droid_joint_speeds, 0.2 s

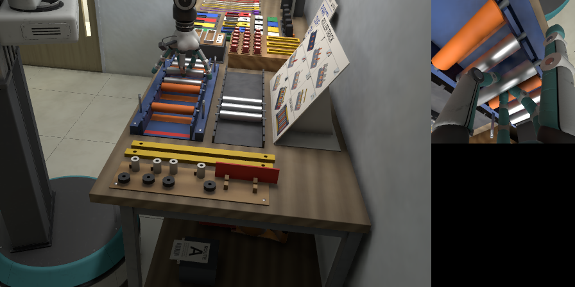R joints 3 33 122 9 23 -80, 496 -9 865, 3 6 -100, 37 93 6, 23, tips 0 -21 147, 100 -32 140, 10 16 145, -10 16 145, -90 -29 145. Torso joints 728. Base. Camera 221 -1242 1425, 26 78 -56, 96 -27 6

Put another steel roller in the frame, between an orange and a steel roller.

[0.00, 0.14, -0.03, 0.02, -0.13, -0.06, 0.95, 0.000, 0.000, 0.000, 0.000, 0.000, 0.000, 0.000, 0.000, 0.000, -0.006, -0.001, -0.001, 0.000, 0.000, 0.000, 0.000, 0.000, 0.000, 0.00]
